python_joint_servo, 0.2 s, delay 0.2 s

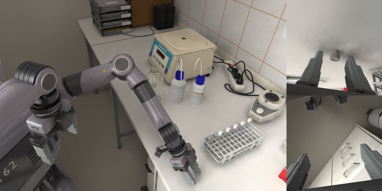R joints 138 1 -87 84 -42 97 -92, 275 47 314, 0 0 -100, 0 100 0, 94. L joints -66 146 39 84 -90 28 -135, 625 268 24, 56 -9 -82, 16 99 0, 42. Torso joints 372. Camera 611 -214 778, -28 72 -64, 93 37 0
right.servo_j([2.405, 0.020, -1.520, 1.471, -0.742, 1.691, -1.614])
right.gripper.move(0.094)
left.servo_j([-1.153, 2.552, 0.674, 1.461, -1.577, 0.493, -2.357])
left.gripper.move(0.042)
torso.move(0.372)

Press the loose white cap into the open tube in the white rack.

left.servo_j([-1.152, 2.553, 0.671, 1.462, -1.580, 0.493, -2.347])
left.gripper.move(0.002)
